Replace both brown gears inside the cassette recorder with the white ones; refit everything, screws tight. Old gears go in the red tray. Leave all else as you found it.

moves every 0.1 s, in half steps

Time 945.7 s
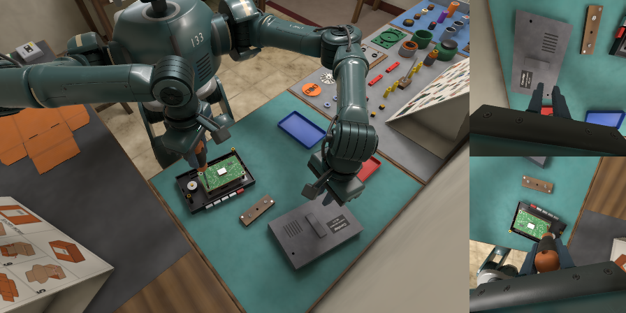C555 R473619330502600499451500413031e396564332 L544642315500600500455500589018e557593389

R503504503498620501500e507464525
R503504501498618501500
R502504499500618500500
R504504499500618500500e513468529
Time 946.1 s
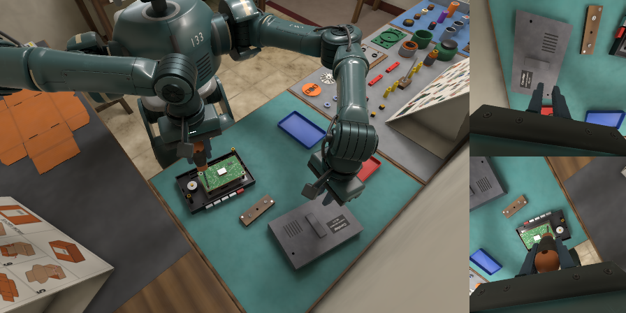C555 R474619330501600498402500479031e398557337 L544642315500600500455500589018e557593389

R504504500498616501500
R504504500498618501500
R504504499498616501500
R503504497500606500500
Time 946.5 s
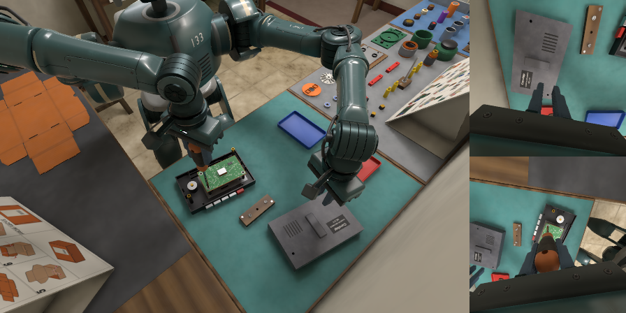C555 R474619330499600497418501557031e401551344 L544642315500600500455500589018e557593389

R501504497500590500500
R502504499498554501500
R502504499498522501500
hold
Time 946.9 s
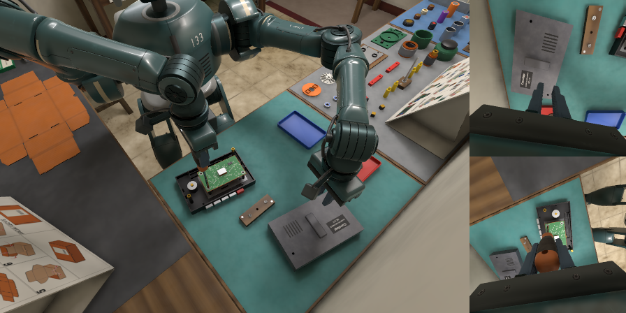C555 R474619330498600498449501586031e403548347 L544642315500600500455500589018e557593389

hold
R500496500
R500490500500494500500
R500488500500464500500e494502496
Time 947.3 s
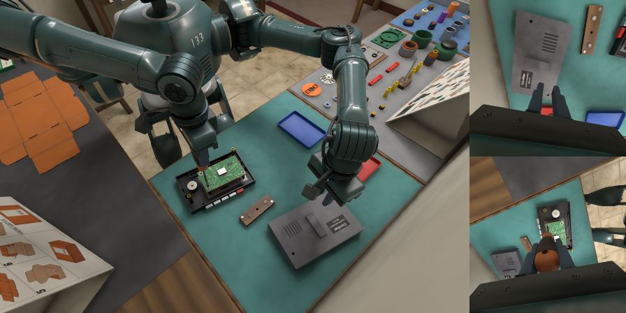C555 R474618330498600498446501584031e403548347 L544642315500600500455500589018e557593389

R499494503500430500500e490510485
R498500501502404499500
R498500501502390499500
R497500499502386499500
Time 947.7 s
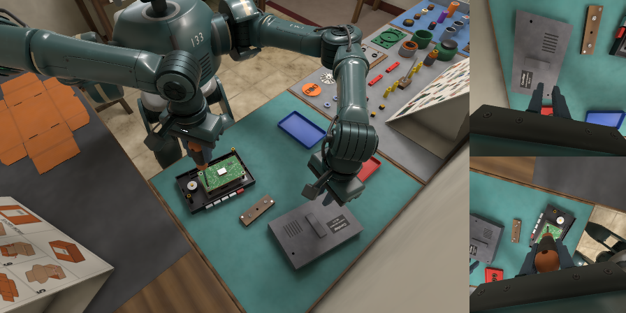C555 R474618330499600498405500531031e400552342 L544642315500600500455500589018e557593389

R498500501499386498500
R498500501499382498500e488530475
R497500499502382499500
R497500499502382499500
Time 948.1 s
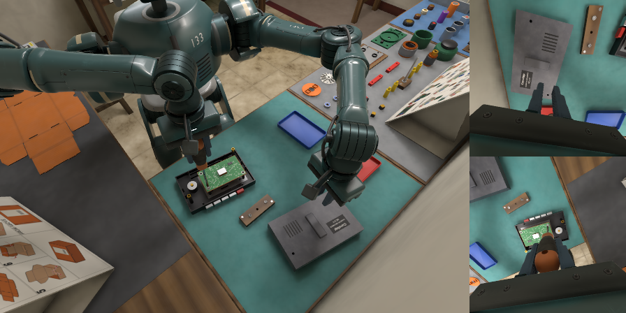C555 R474618330500600498414499450031e398558336 L544642315500600500455500589018e557593389

R499500498502384499500e493530477
R499500498499384498500
R499498498499382498500
R499500498502382499500
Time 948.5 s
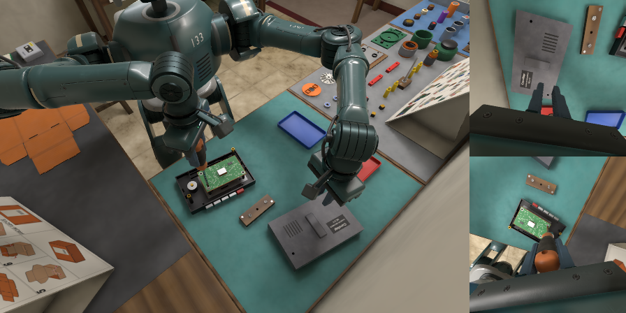C555 R473618330502600499480499402031e397565331 L544642315500600500455500589018e557593389

R501500497502384499500e504526483
R503500497500384500500
R501498497499384498500
R502500499502384499500
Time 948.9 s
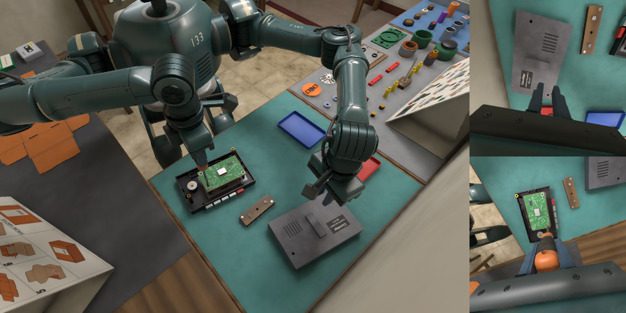C555 R474618330501600501559500419031e398571328 L544642315500600500455500589018e557593389

R502500499502382499500e508524488
R503500501500382500500
R502500499499384498500
R502500499502384499500
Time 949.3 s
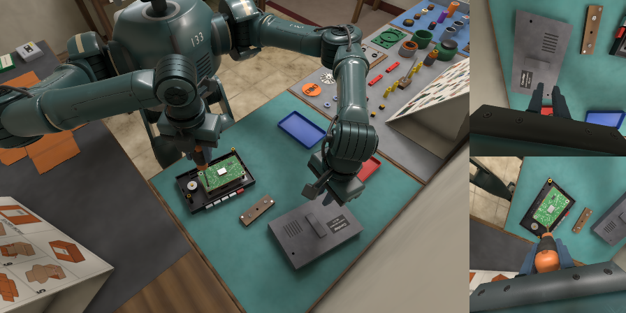C555 R474618330500600502599500489031e399576325 L544642315500600500455500589018e557593389

R503500501502384499500e510518494
R503500503500394500500
R503500501499410498500
R502500499500446500500
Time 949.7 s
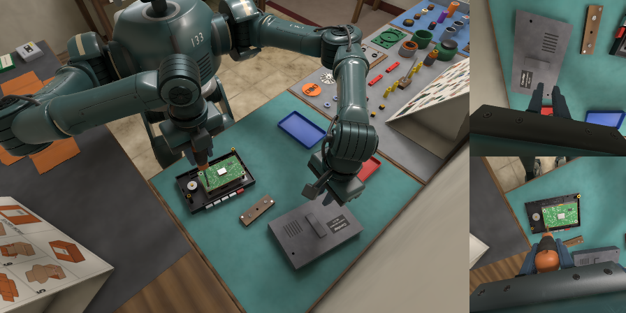C555 R475618330499600501583500556031e402580324 L544642315500600500455500589018e557593389

hold
hold
hold
R498512501
R498524501500504500500
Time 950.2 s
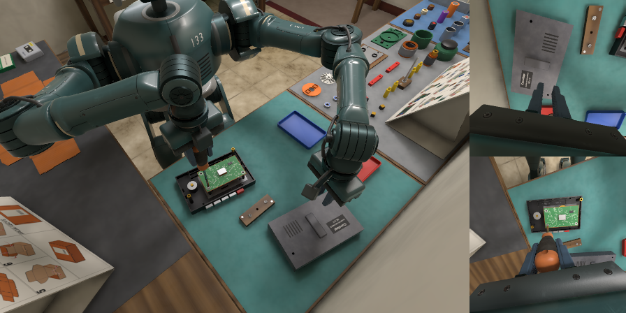C555 R475619330498600501581501559031e402581324 L544642315500600500455500589018e557593389

R497520499500524500500
R499514498500550500500
R499514498500580500500e489488504
R497514499500602500500
